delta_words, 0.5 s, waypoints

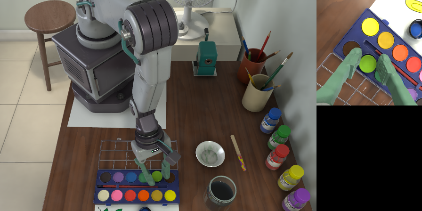R 9 700 298, 16 92 -35, -90 0 -43, 26. Camera 728, 1 80 60, 100 -1 0

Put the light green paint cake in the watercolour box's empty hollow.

R down 2 open 15
